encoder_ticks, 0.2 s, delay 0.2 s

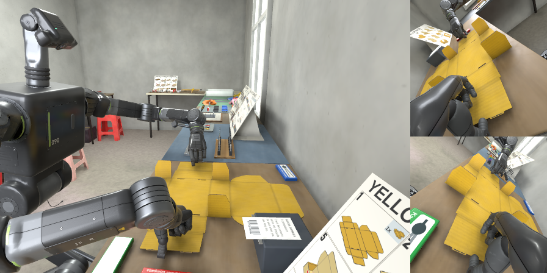R joints 61 53 -49 87 103 -76 -61, 508 -247 6, 1 8 -100, 11 99 8, 29, tips 17 15 108, 16 75 107, 6 44 75, -10 40 66, -21 39 60. L joints 70 55 -63 88 110 -69 -62, 510 233 9, 1 -8 -100, -10 99 -8, 29, tips 16 -15 108, 16 -75 107, 6 -44 75, -10 -40 66, -21 -39 60. Torso joints 190. Base. Camera 630 -732 421, -7 96 -28, 100 7 0
2737,2651,1493,3040,3225,1184,1351,29,17,15,108,16,75,107,6,44,75,-10,40,66,-21,39,60,2844,2673,1330,3045,3295,1258,1341,29,16,-15,108,16,-75,107,6,-44,75,-10,-40,66,-21,-39,60,190,0,0,2048

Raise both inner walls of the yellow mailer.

2774,2643,1491,3065,3228,1170,1402,13,18,22,105,16,74,107,6,44,74,-10,41,65,-21,39,59,2876,2663,1338,3069,3292,1240,1394,12,17,-22,105,16,-74,107,6,-44,74,-10,-41,66,-20,-39,60,190,0,0,2048
